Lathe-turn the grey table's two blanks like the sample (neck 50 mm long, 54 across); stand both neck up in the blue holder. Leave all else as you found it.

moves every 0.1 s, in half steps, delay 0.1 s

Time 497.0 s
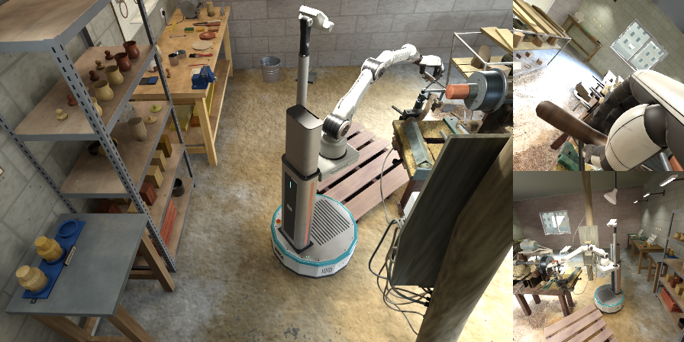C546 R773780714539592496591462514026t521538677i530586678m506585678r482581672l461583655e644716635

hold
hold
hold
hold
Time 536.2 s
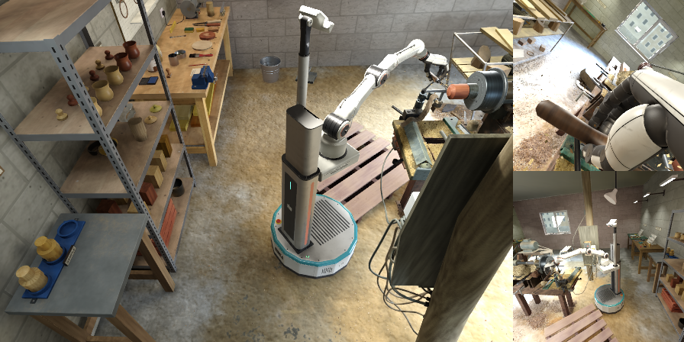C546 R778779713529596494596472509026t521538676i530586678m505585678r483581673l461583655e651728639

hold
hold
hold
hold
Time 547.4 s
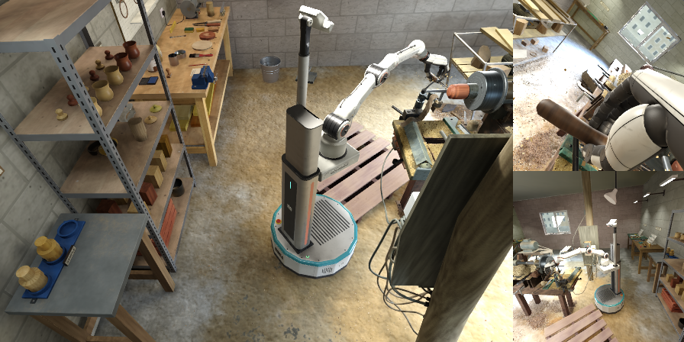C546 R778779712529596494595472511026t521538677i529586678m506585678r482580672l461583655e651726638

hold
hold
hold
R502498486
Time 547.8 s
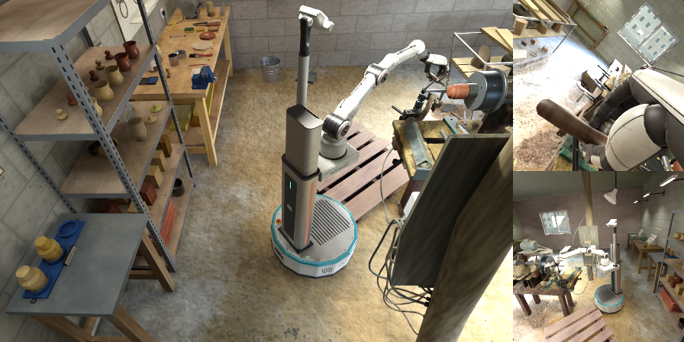C546 R778779712529595494595472511026t521538677i529586678m506585678r482580672l461583655e651726638

hold
hold
hold
hold
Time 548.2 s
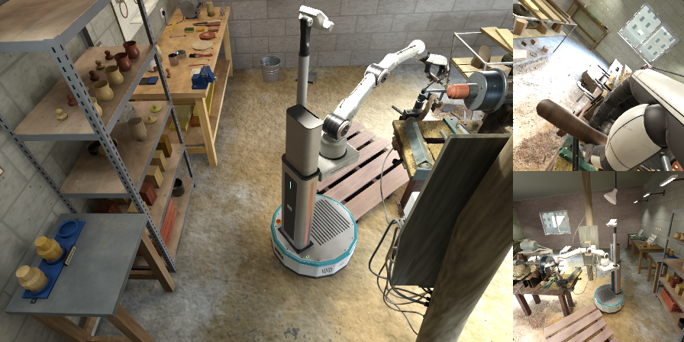C546 R778779712529595494595472512026t521538677i529586678m506585678r482580672l461583655e651726638

hold
hold
hold
hold
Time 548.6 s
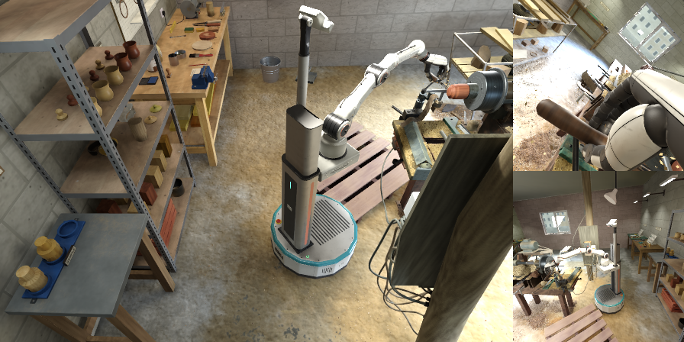C546 R778779712529595494595472512026t521538677i529586678m506585678r482580672l461583655e651726638

hold
hold
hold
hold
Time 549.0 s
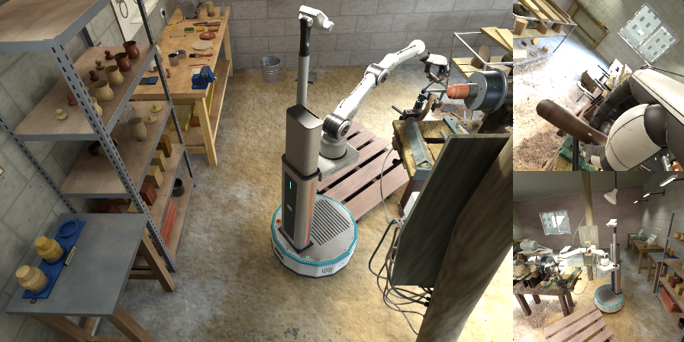C546 R778779712529595494595472512026t521538677i529586678m506585678r482581672l461583655e651726638

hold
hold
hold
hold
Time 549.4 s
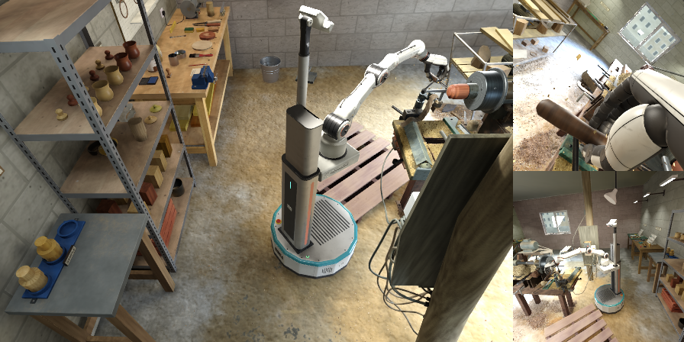C546 R778779712529596494595472512026t521538677i529586678m506585678r482581672l461583655e651726638

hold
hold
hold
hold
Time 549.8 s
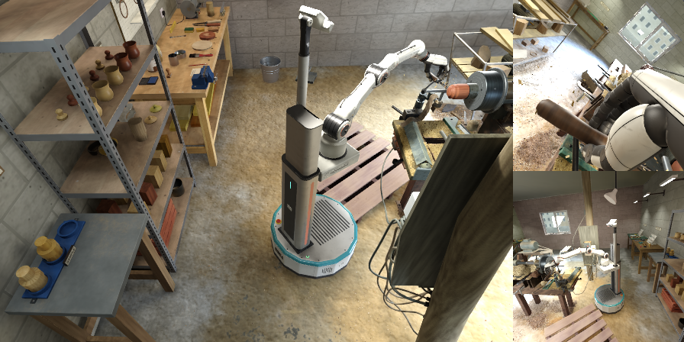C546 R778779712529596494595472512026t521538677i529586678m506585678r482581672l461583655e651726638

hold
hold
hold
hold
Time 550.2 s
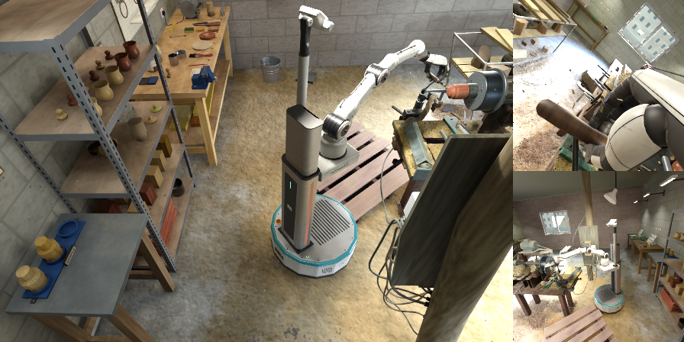C546 R778779712529596494595472512026t521538677i529586678m506585678r482581672l461583655e651726638

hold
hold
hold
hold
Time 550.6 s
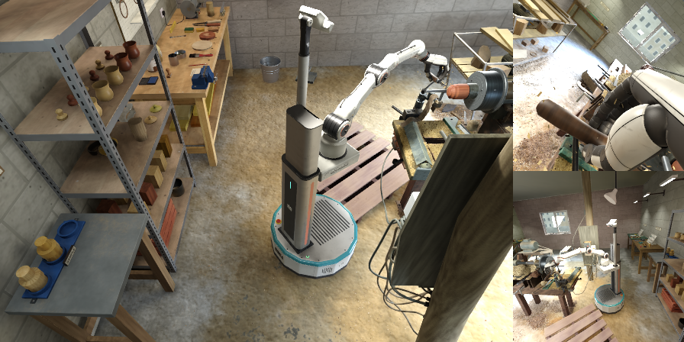C546 R778779712529596494595472512026t521538677i529586678m506585678r482581672l461583655e651726638

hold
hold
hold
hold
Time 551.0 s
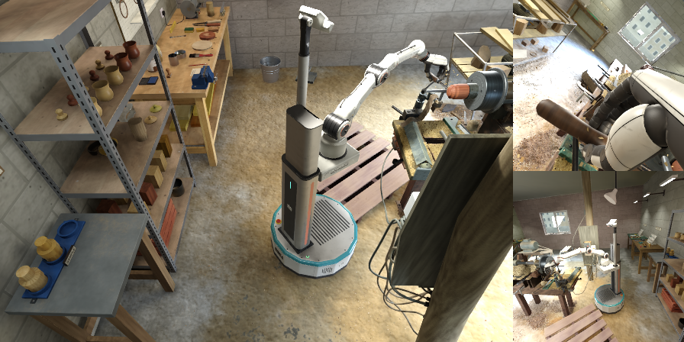C546 R778779712529596494595472512026t521538677i529586678m506585678r482581672l461583655e651726638

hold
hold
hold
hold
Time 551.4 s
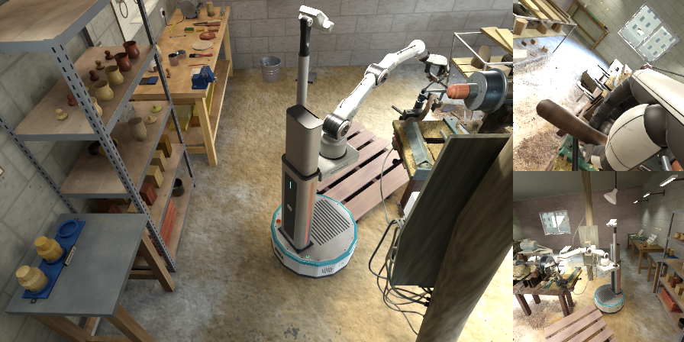C546 R778779712529596494595472512026t521538677i529586678m506585678r482581672l461583655e651726638

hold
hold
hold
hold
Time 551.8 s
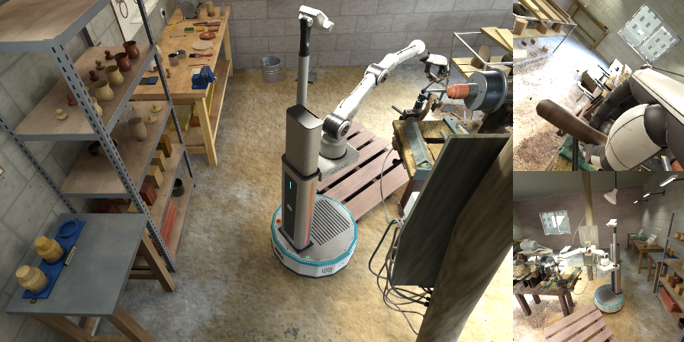C546 R778779712529596494595472512026t521538677i529586678m506585678r482581672l461583655e651726638

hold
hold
Ri500488497m500488495r501496499
hold
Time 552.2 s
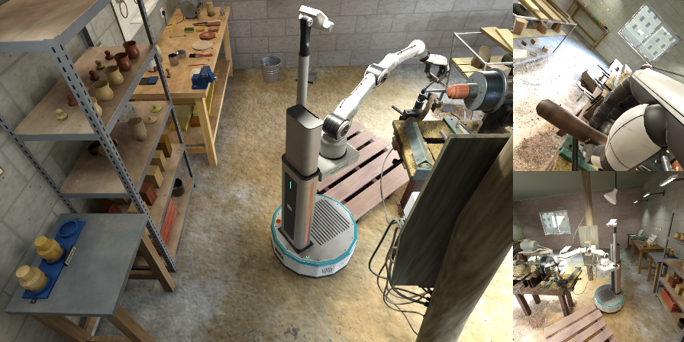C546 R778779712529596494595472512026t521538677i529586678m506585678r482581673l461583655e651726638

hold
hold
hold
R500496487
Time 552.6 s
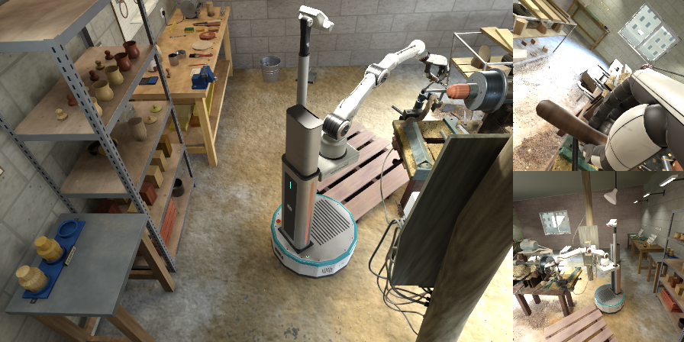C546 R778780712529596494595472512026t521538677i530586678m506585678r482581673l461583655e651726638

hold
hold
R503496487500500500500
hold
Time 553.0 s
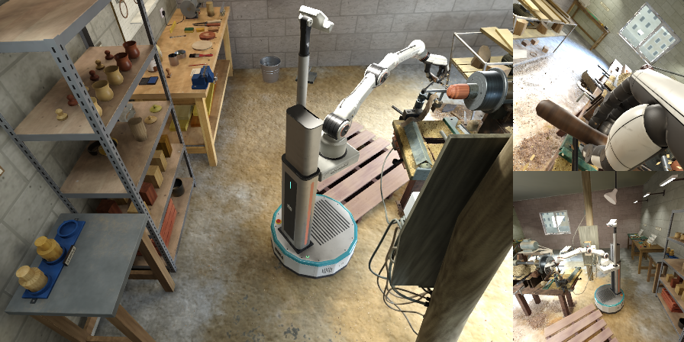C546 R778779712529595494595472512026t521538677i530586678m506585678r482581673l461583655e651725637

hold
R500498487
hold
hold
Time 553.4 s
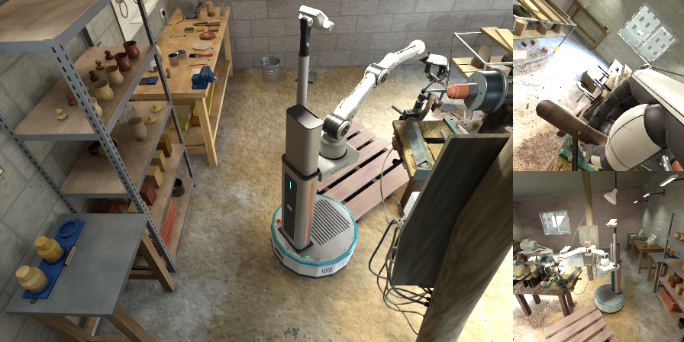C546 R778779712529595495595471511026t521538677i530586678m506585678r482581673l461583655e651725637

hold
hold
hold
hold
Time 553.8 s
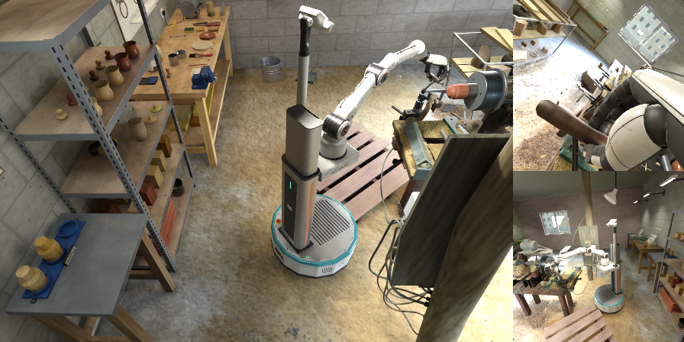C546 R778779712529595495595471511026t521538677i530586678m506585678r482581673l461583655e651725637

hold
R502496486
hold
hold
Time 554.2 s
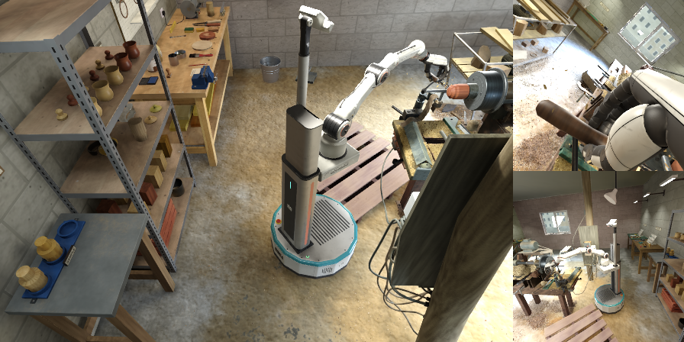C546 R778779712529595495595471512026t521538677i530586678m506585678r482581673l461583655e650725637

hold
hold
hold
hold
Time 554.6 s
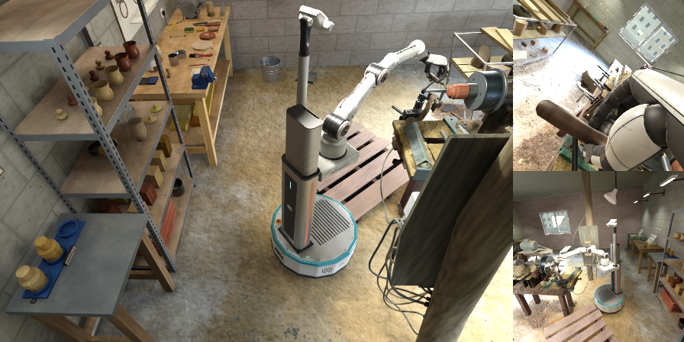C546 R778779712529595495595471511026t521538677i530586678m506585678r482581673l461583655e650725637

hold
hold
hold
hold
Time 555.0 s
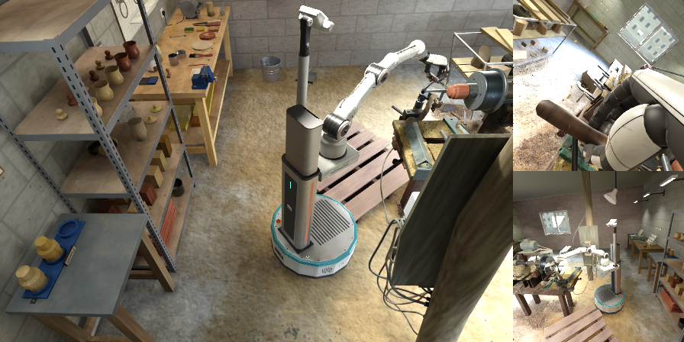C546 R778779712529595494595472511026t521538677i530586678m506585678r482581673l461583655e650725637

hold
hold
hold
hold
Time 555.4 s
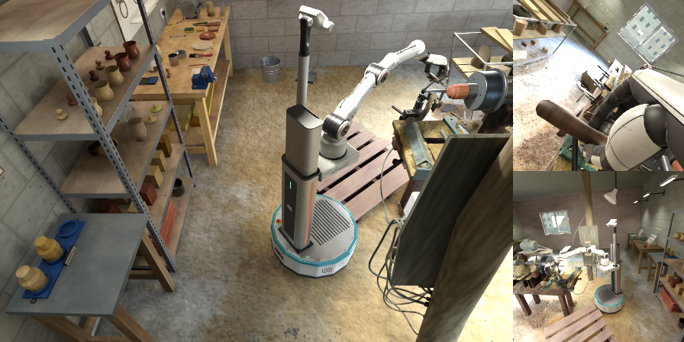C546 R778779712529595495595472511026t521538677i530586678m506585678r482581673l461583655e650725637

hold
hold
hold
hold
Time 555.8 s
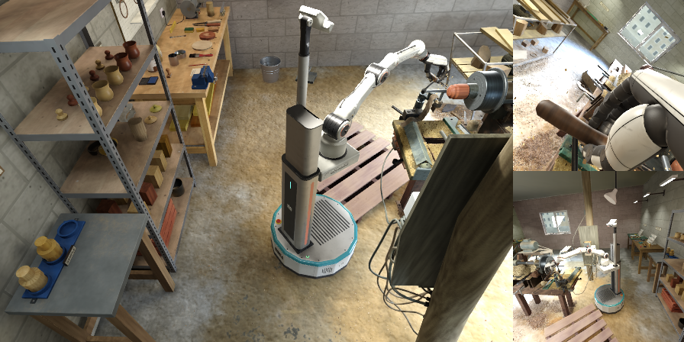C546 R778779712529595495595472511026t521538677i530586678m506585678r482581673l461583655e651725637

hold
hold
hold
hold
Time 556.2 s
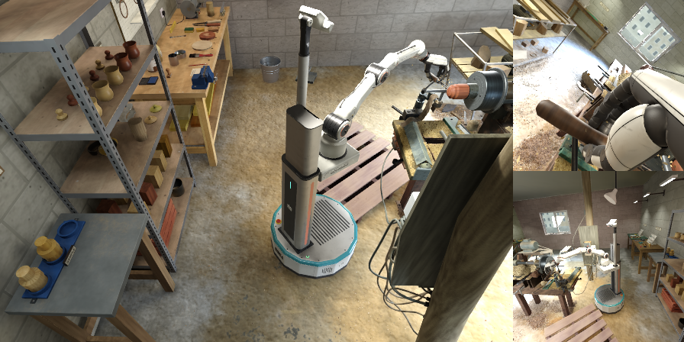C546 R778779712529595495595472511026t521538677i530586678m506585678r482581673l461583655e650725637

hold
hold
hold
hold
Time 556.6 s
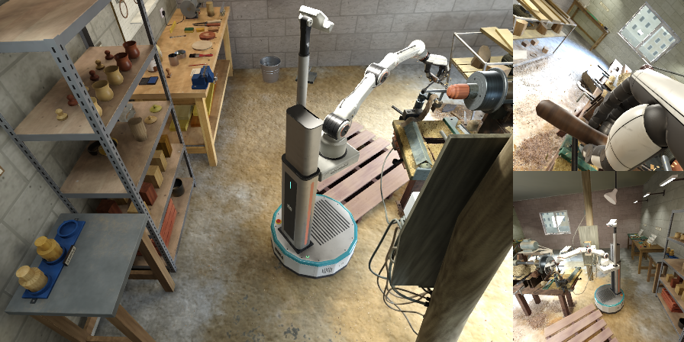C546 R778779712529595495595472511026t521538677i530586678m506585678r482581673l461583655e651725637

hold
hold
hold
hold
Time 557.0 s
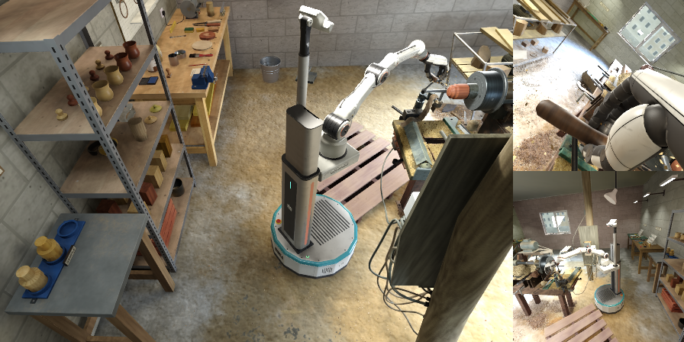C546 R778779712529595495595472511026t521538677i530586678m506585678r482581673l461583655e651725637

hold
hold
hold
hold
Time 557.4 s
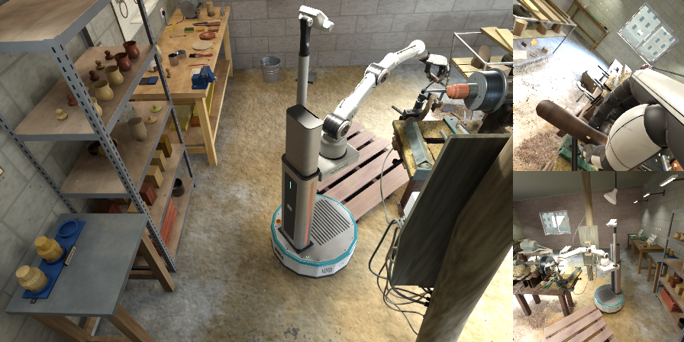C546 R778779712529595495595472511026t521538677i530586678m506585678r482581673l461583655e651725637

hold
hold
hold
Rt492527491i500487495
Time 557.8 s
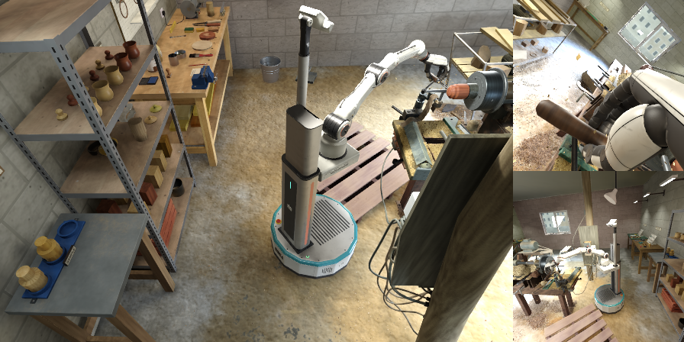C546 R778779712529595494595472511026t521538677i530586678m506585678r482581673l461583655e651725637

R502496486
hold
hold
hold
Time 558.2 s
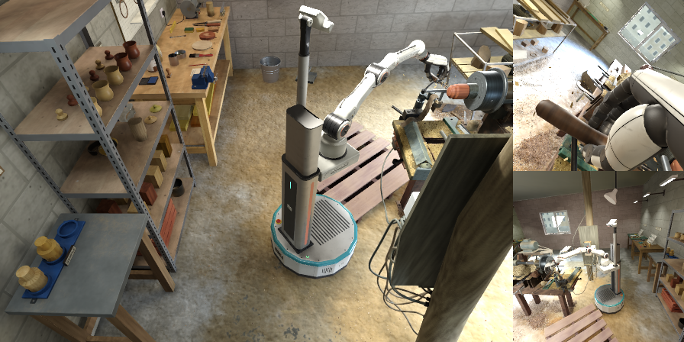C546 R778779712529595494595472511026t521538677i530586678m506585678r482581673l461583655e650725637

hold
hold
hold
hold
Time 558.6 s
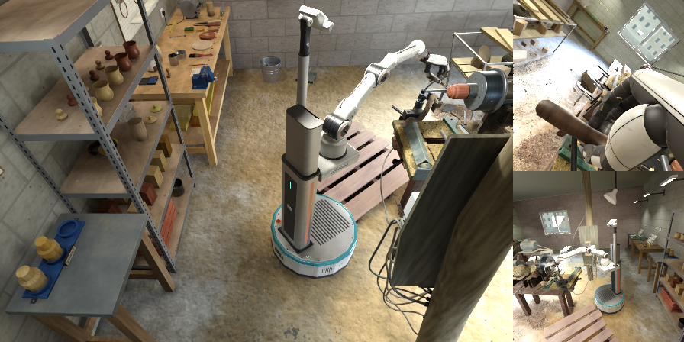C546 R778779712529595494595472511026t521538677i531586678m506585678r482581673l461583655e650725637

hold
hold
hold
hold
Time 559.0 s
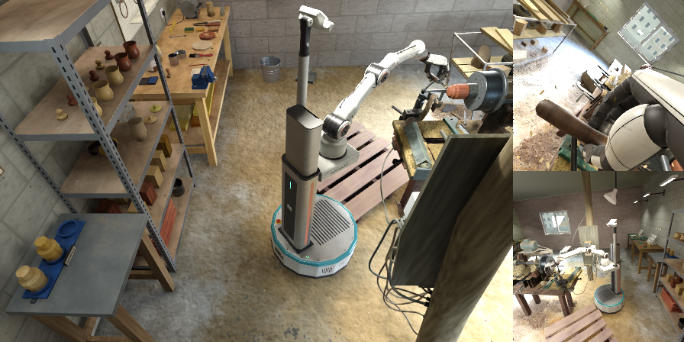C546 R778779712529595494595472511026t521538677i531586678m506585678r482581673l461583655e651725637

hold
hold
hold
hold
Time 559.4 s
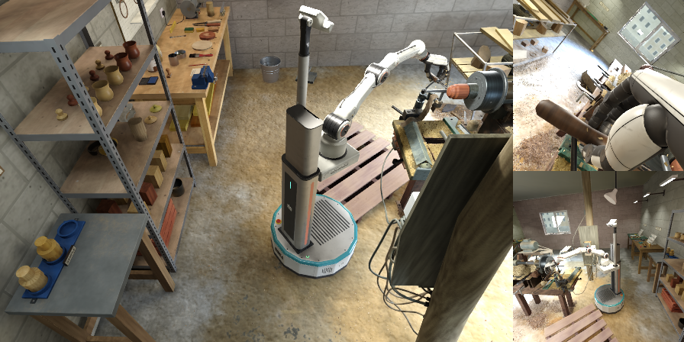C546 R778779712529595494595472511026t521538677i531586678m506585678r482581673l461583655e651725637

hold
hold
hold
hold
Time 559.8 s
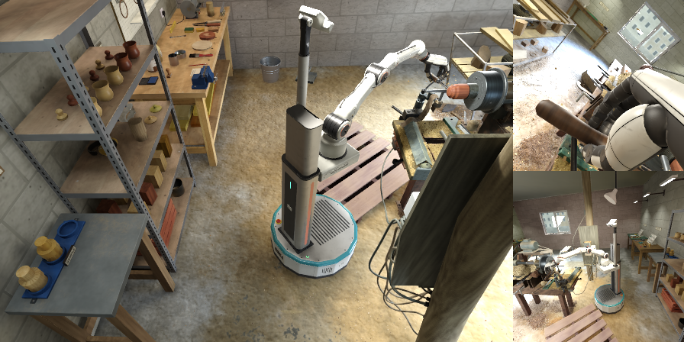C546 R778779712529595494595472511026t521538677i531586678m506585678r482581673l461583655e651725637

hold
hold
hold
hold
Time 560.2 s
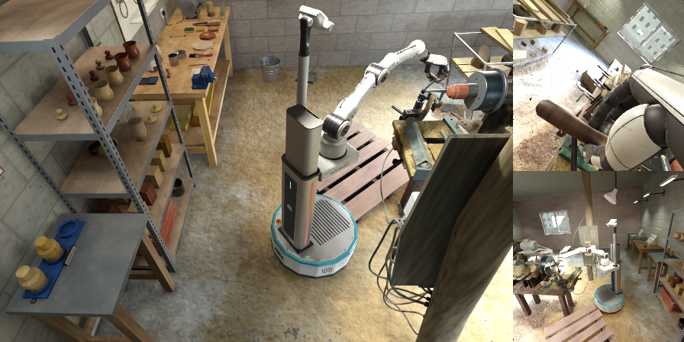C546 R778779712529595494595472511026t521538677i531586678m506585678r482581673l461583655e651725637

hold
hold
Rt493527491i499488496r500495498
hold
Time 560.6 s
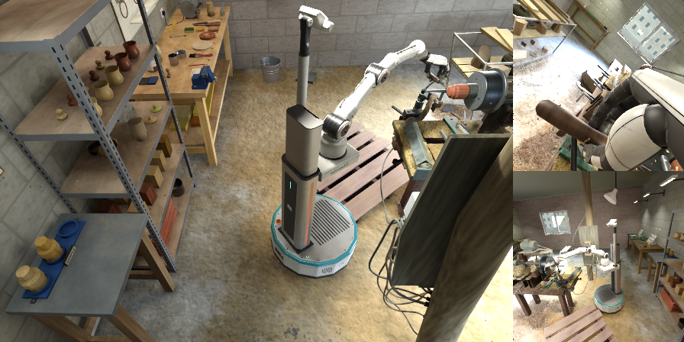C546 R778779712529595494595472511026t521538677i530586678m506585678r482581673l461583655e651725637

hold
hold
hold
R502498486
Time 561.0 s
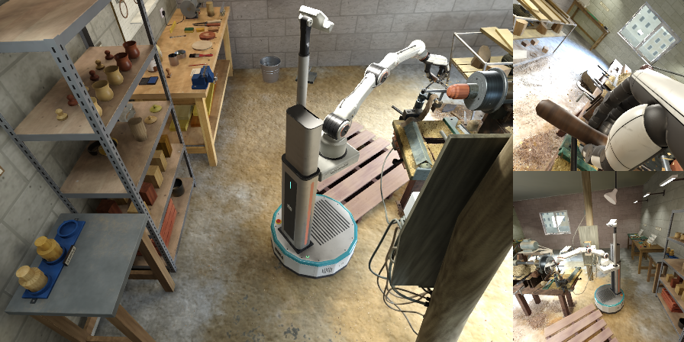C546 R778779712529595494595472512026t521538676i530586678m506585678r482580673l461583655e651725637

hold
R502496486
hold
hold
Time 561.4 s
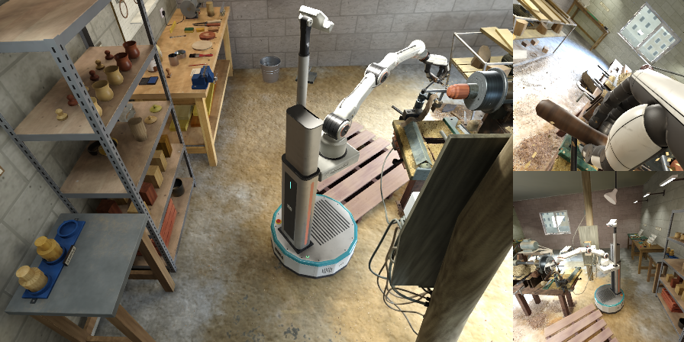C546 R778779712529595494595472512026t521538676i530586678m506585678r482580673l461583655e650724637

hold
hold
hold
hold
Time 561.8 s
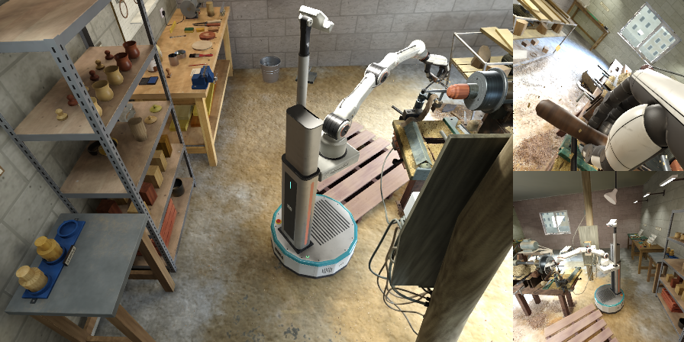C546 R778779712529596494595472512026t521538676i530586678m506585678r482580673l461583655e650724637

hold
R502496486500502500500
hold
hold
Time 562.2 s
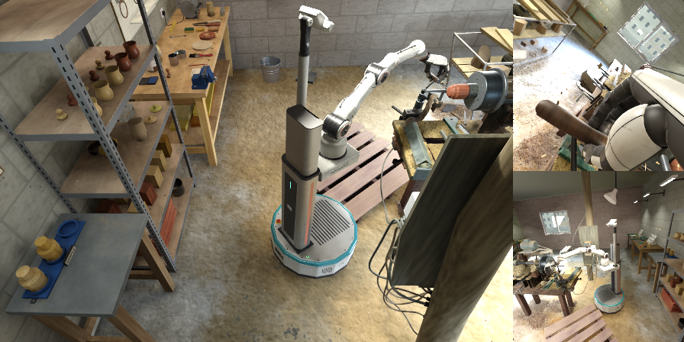C546 R778779712529595495595472511026t521538676i530586678m506585678r482580673l461583655e650724637

hold
hold
hold
hold
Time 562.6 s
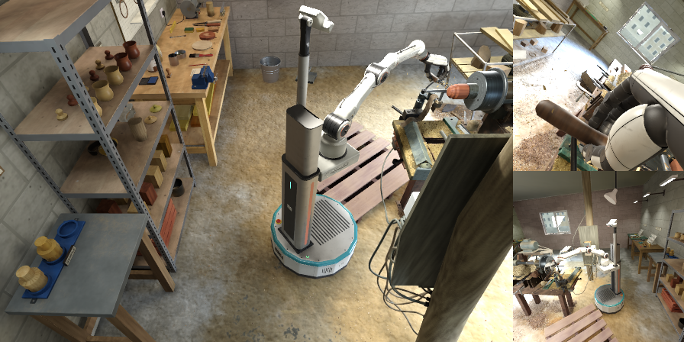C546 R778779712529595494595471511026t521538676i530586678m506585678r482580673l461583655e650724637

hold
hold
hold
hold
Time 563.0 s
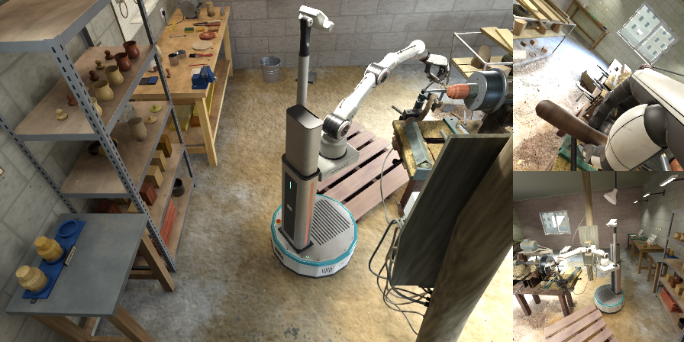C546 R778779711529595494595471511026t521538676i530586678m506585678r482580673l461583655e650724637

hold
hold
hold
hold
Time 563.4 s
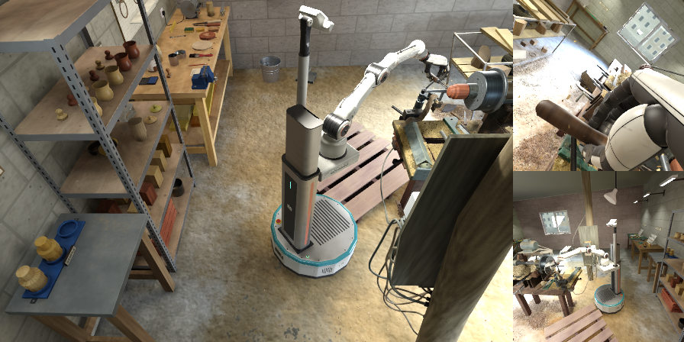C546 R778779712529595494595472511026t521538676i530586678m506585678r482580673l461583655e650724637

hold
hold
hold
hold
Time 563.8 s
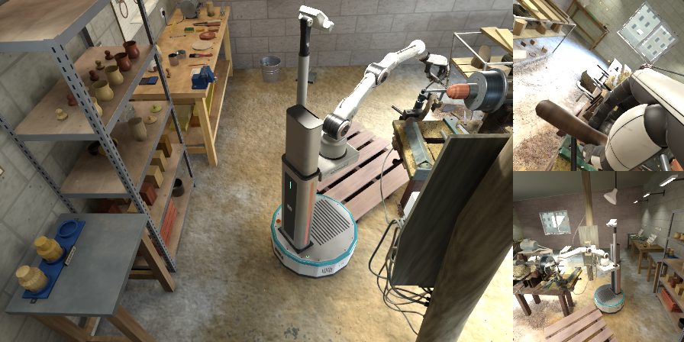C546 R778779711529596495595472511026t521538676i530586678m506585678r482580673l461583655e650724637

hold
R502498486
hold
hold
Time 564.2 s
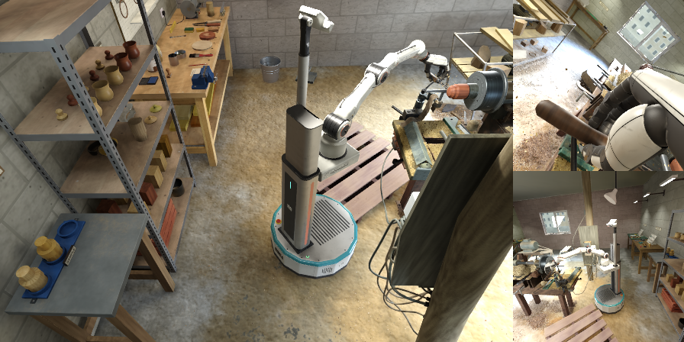C546 R778779711529596494595472511026t521538676i530586678m506585678r482580673l461583655e650724637

hold
hold
hold
hold
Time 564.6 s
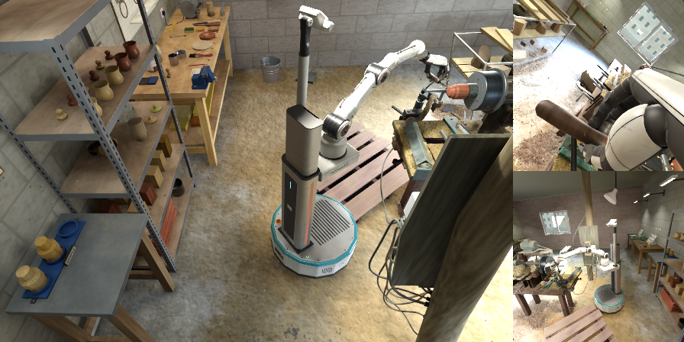C546 R778779711529595494595471511026t521538676i530586678m506585678r482580673l461583655e650724637

hold
hold
hold
hold
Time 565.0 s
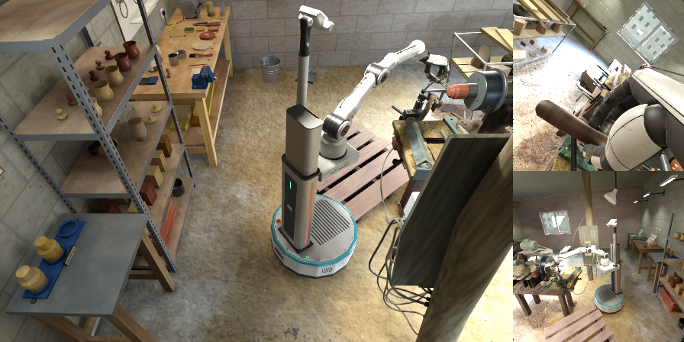C546 R778779711529595494595471511026t521538676i530586678m506585678r482580673l461583655e650724637

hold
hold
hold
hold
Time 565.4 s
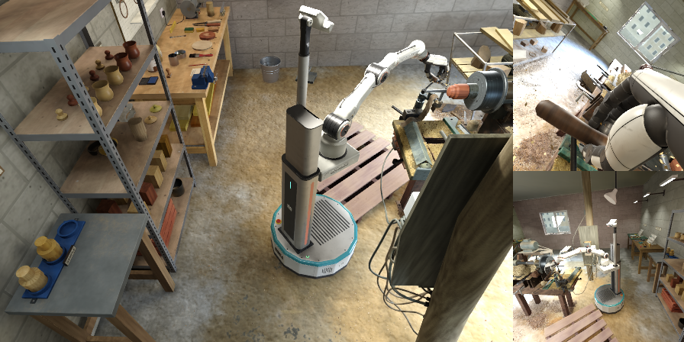C546 R778779711529595494595471511026t521538676i530586678m506585678r482580673l461583655e650724637

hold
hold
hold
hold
